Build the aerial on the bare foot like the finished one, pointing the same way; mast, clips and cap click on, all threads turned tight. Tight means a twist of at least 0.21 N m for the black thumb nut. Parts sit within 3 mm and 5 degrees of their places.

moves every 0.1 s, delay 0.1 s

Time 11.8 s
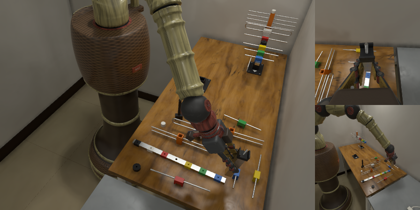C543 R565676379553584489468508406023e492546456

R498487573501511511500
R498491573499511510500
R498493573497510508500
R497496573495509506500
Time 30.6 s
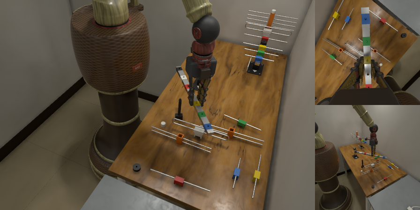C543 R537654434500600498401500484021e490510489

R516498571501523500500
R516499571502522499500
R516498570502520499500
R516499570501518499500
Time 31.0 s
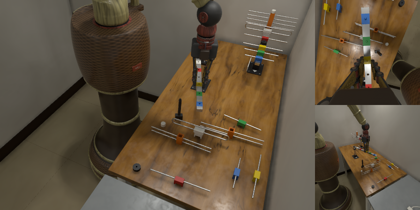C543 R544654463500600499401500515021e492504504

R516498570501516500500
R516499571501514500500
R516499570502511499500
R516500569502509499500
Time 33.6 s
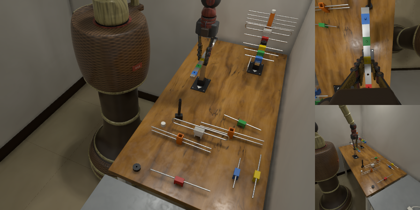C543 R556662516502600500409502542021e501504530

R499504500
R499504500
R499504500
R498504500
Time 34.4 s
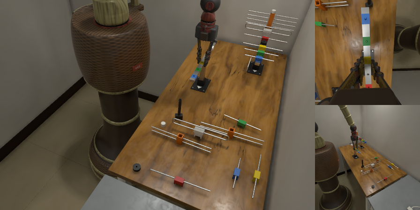C543 R556667516501600500409502542021e503507529

R499504500
R499504500
R499504500
R499504501
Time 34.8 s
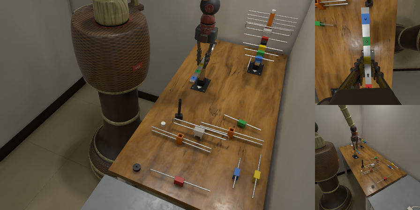C543 R556669516501600500409501542021e505509529

R498498500
hold
hold
hold
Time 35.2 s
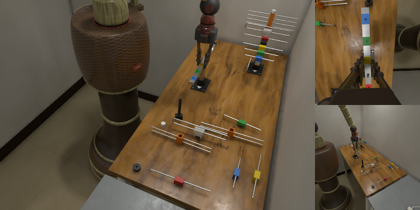C543 R556669516502600500409502542021e505509529

hold
hold
R499498501500500500513
hold
R499498500
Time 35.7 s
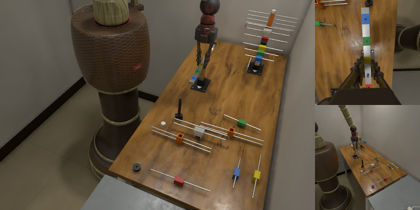C543 R556669516501600500409501542021e505509529

hold
hold
hold
hold
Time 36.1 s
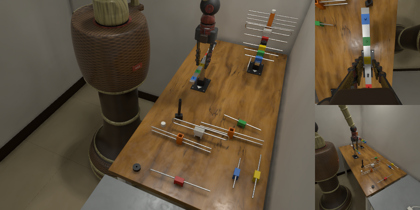C543 R556669516501600500409501542034e505509529

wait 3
R498491500
R498482499
R495473494
R489472487500499500522
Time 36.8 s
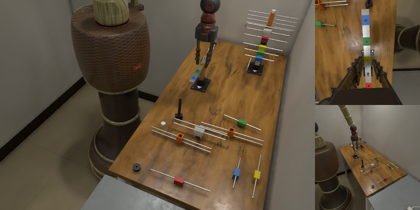C543 R556666516502600500409502542034e503507529

R482479475501496500500
R475489463501492500500
R468496451500487501500
R463499444499484501500
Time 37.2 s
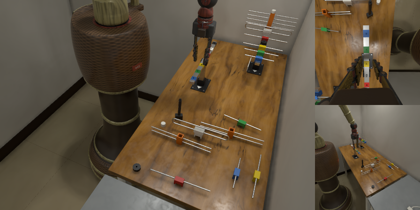C543 R550658507502600501407502537034e495501525

R461499441499480501500
R460498440499478500500
R460498440499475500500
R460498440499473501500
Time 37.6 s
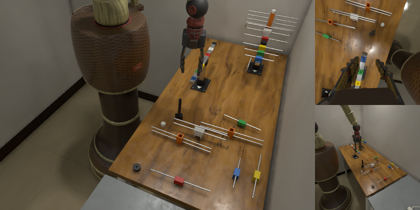C543 R536658484502600501401502513056e489500514

R461499440499470501500
R461499439499468501500
R460500439499467501500
R460499439498466501500
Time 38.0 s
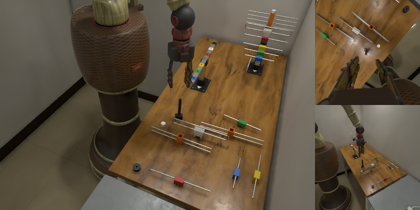C543 R521658460502600502404502473056e482502502

R460499439498465501500
R460499439498464501500
R461499439499463501500
R461499439499463501500
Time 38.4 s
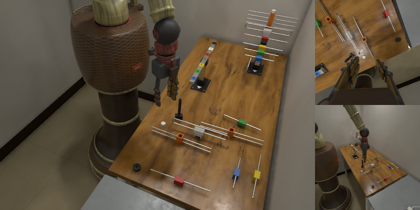C543 R506658435501600502427502432056e475505489

R462501441498464501500
R463505443498466500500
R466515447498467500500
R469526451499467501500
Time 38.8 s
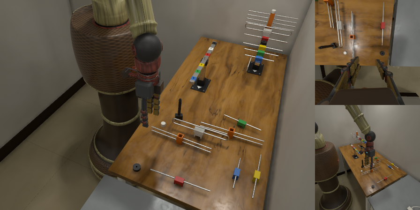C543 R491659411501600501468501405056e468511476

R476541462499467501500
R483551472498468501500
R490555486498471500500
R496551494498475500500
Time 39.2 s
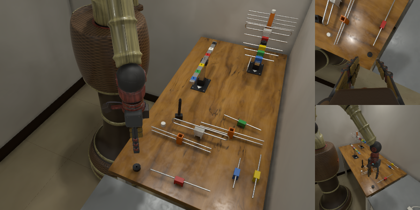C543 R482671396500600502506502400056e465526462

R499539500498482500500
R501526502498488500500
R501511501
R501503501499498500500
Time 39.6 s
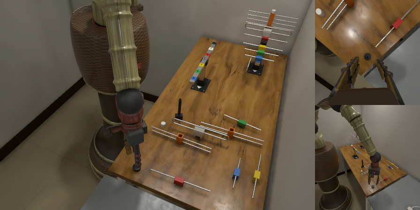C543 R480691392500600500538500407056e465538455

hold
hold
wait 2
R501498503
R502498503
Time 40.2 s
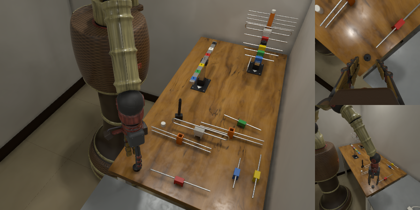C543 R480692392500600500539500408056e466539455

hold
hold
hold
R499504501
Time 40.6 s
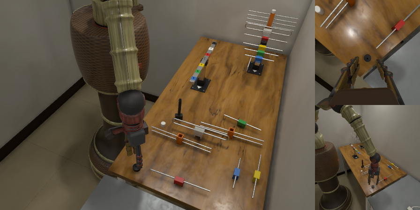C543 R480692393500600500539500408056e466539455

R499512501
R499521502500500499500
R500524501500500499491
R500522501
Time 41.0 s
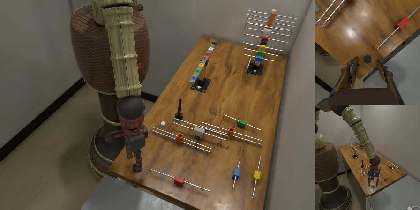C543 R480697393500600500539500408056e466543454

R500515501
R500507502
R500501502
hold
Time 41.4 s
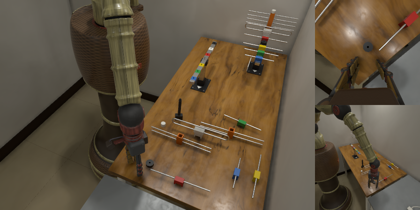C543 R480704393501600500539500408055e466548451

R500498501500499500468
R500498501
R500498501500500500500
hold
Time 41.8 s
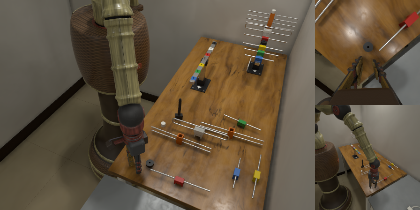C543 R480704393501600500540500408027e466549451

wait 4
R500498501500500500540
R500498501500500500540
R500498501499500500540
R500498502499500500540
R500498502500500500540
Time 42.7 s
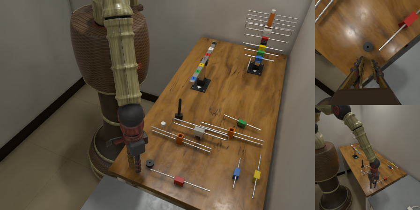C543 R480704393501600500540500408022e466549451

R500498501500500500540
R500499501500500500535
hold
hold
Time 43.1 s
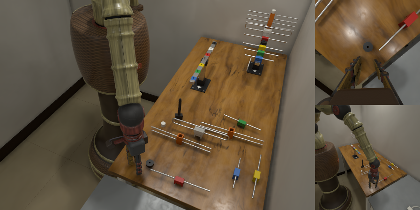C543 R480704393501600500540499408045e466549451

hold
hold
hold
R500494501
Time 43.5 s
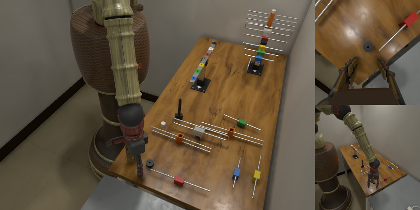C543 R480704393501600500540499408064e466549451

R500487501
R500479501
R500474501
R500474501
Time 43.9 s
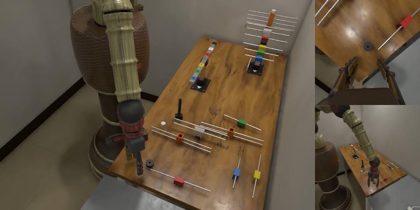C543 R480700393501600500540499408064e466545453

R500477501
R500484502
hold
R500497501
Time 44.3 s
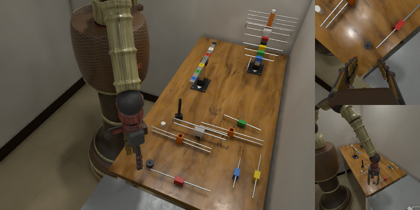C543 R480692393501600499540499408064e466539455

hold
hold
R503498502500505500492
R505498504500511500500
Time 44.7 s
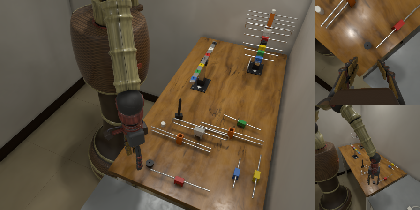C543 R480692392501600500540500408064e466539455

R509498505500521500500
R511498505500529500500
R513498505500536500500
R513498506500540500500
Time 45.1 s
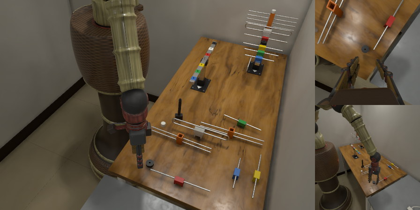C543 R484692394501600500509500400056e467538456

R513498507500543500500
R513498507500543501500
R512498506500539500500
R512499506500534500500
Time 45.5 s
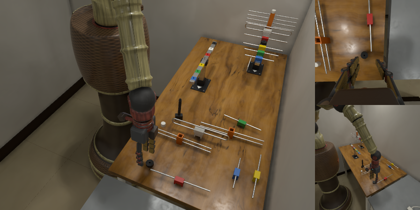C543 R489692396500600500452500412056e471538457

R509498505500526500500
R507498504500517500500
R504498502500508500500
hold
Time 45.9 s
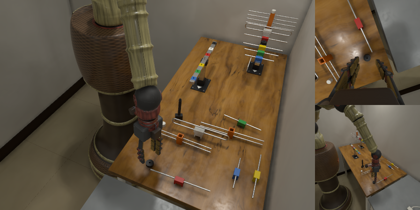C543 R493692397500600500428500431056e473538457

hold
Re499506503
hold
hold
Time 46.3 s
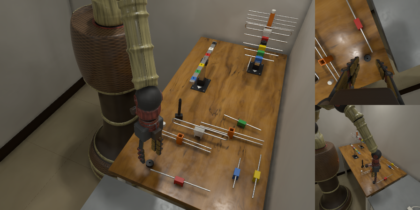C543 R493692397500600500427500432056e474538458

hold
hold
R500505501
R500512501500501499500
R499520502
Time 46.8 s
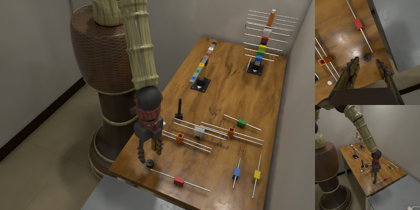C543 R493692397500600500427500432056e473539458

R499523501499501500491
R500522501499500500500
R501516502
R500508502
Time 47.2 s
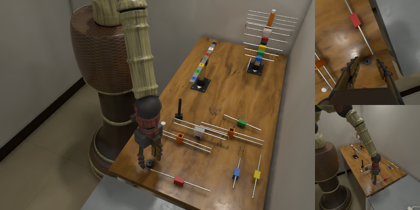C543 R493702397500600500426500433056e474546455

hold
hold
R500498501500500500475
hold
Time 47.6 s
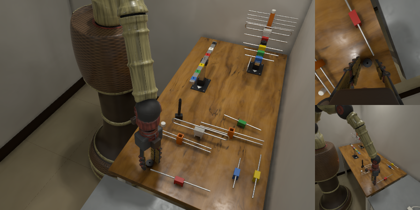C543 R493704397501600500426500433047e474548454

hold
hold
hold
hold
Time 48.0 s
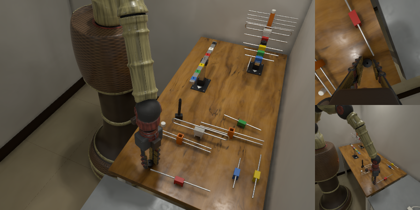C543 R493704397501600500426500433030e474548454

hold
R500498502500500500490
hold
hold
R500498501
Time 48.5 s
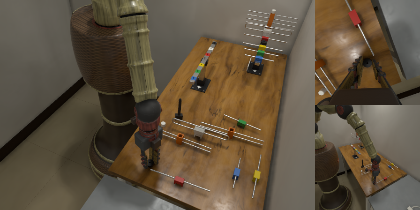C543 R493704397501600500426500433029e474548454

hold
hold
hold
hold
R502490502
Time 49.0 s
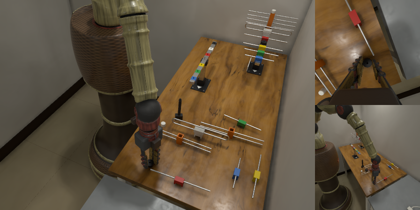C543 R493704397501600500426500433029e474548454

R506482504499499500500
R519476509499492500500
R532477517500484500500
R548477523500474500500
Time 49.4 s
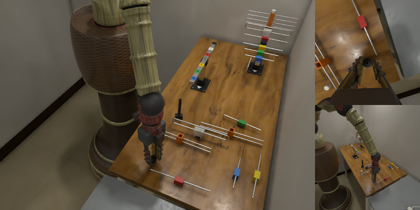C543 R498698399501600499431500428029e476544457

R558478528501467500500
R564478530500462500500
R564479531500459500500
R563479531500458500500
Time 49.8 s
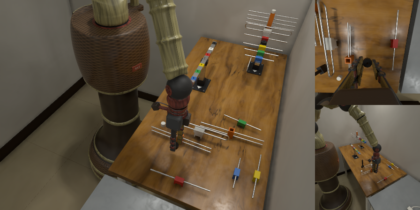C543 R521690410500600499470499405029e488537465

R561478531501458500500
R557478533501458499500
R553478536501457499500
R547479542501457499500
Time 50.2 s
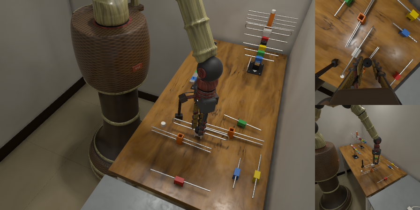C543 R544682423500600499528499404029e500532475

R543478545500458500500
R535479550501459500500
R530479553501459500500
R522480558501458500500
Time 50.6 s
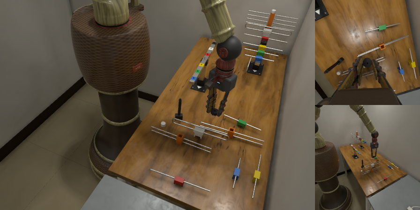C543 R560675440500600499571499430029e508526487

R516480561501458499500
R508481564501458500500
R503481565501458500500
R498482567501457500500
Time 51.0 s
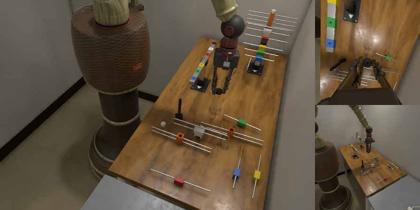C543 R567667467500600499599500488029e510517501

R493482569502457500500
R491483571502458500500
R490483571501458501500
R490483571501460501500
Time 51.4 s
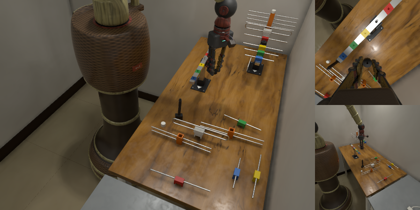C543 R565660495501600499589500546029e507508517

R491484567501462500500
R492491557502470500500
R493498544502478500500
R495505526502488501500
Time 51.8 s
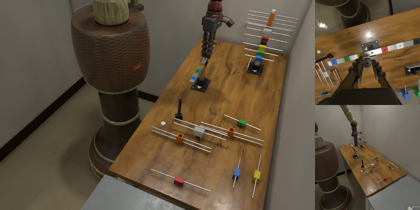C543 R561656520500600499558500582029e502501531

R497509512
R498507503501500500500
R498502501
hold
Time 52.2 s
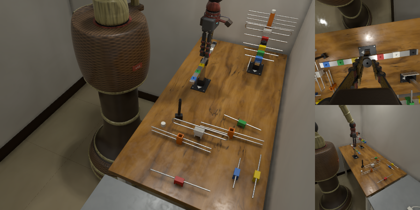C543 R561659525500600501552500586029e503502534

hold
hold
hold
hold
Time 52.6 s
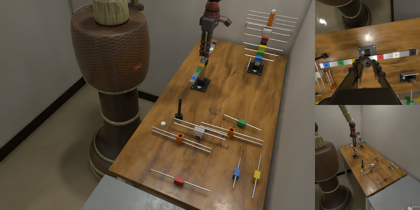C543 R560659526500600500552500585029e503502534

R498498498
hold
hold
hold
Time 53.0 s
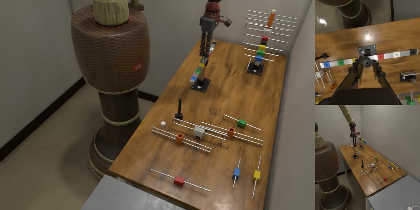C543 R560659525500600501552500585029e503502534

hold
R499500501
R499502502
R499503503499500500500
R499504502
R498504501
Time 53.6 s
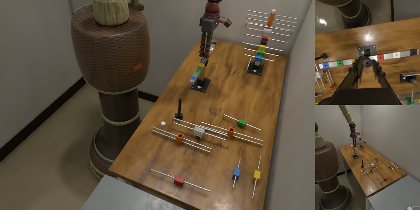C543 R561660526500600500552500585029e504503534

R498504500
R498504499
R499504500
R499505500
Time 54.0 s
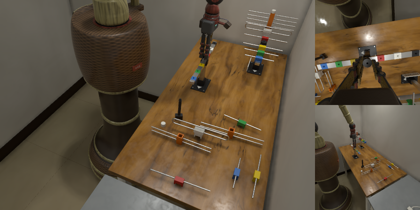C543 R561662526500600500552500585029e505504534

R499504500
R498498500
hold
hold
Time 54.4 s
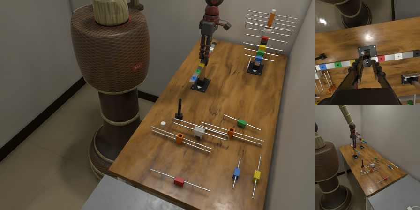C543 R561663526500600500552500585029e506505534

hold
hold
hold
R499498500500522500504
